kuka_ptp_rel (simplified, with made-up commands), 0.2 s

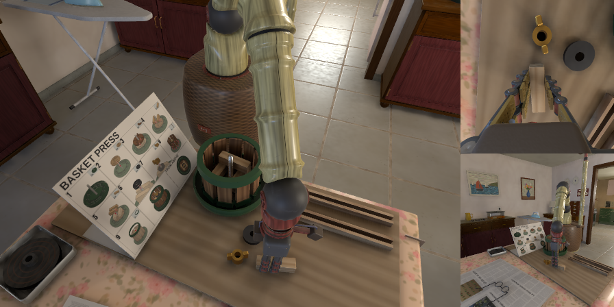R joints -41 41 31 66 0 43 104, 547 444 831, -2 -1 -100, -90 -44 2, 26. Torso joints 264. Base. Camera 852 516 1519, -60 -36 -71, -52 86 0

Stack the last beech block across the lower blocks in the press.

PTP_REL {A1 0.01, A2 -1.26, A3 -0.14, A4 0.68, A5 -0.01, A6 0.70, A7 0.00}
GRIP(17.4)
